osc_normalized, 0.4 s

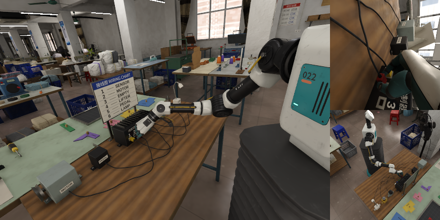R 543 -477 46, 51 -35 -79, 58 81 2, 7, tips 16 30 124, 16 60 125, 7 45 63, -10 43 56, -22 42 51. Base. Camera 387 272 563, -1 -90 -43, -99 6 -9

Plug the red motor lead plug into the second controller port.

[0.036, -0.029, 0.007, 0.000, 0.000, 0.000, 1.00, 0.000, 0.000, 0.000, 0.000, 0.000, 0.000, 0.000, 0.000, 0.000, 0.000, 0.000, 0.000, 0.000, 0.000, 0.000, 0.000, 0.000, 0.000]
